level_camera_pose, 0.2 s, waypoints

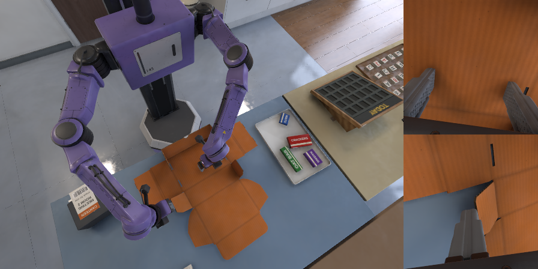R -94 778 8, 33 92 19, 79 -38 47, 0. L 72 820 196, 0 100 0, 86 0 51, 94. Base. Camera 835, 3 93 38, 100 -4 0
R477694252533592519579462547000 L518705299500600500586500551094 B500500500

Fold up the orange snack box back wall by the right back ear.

R482693254544586526574449544000 L518708299500600500586500550094
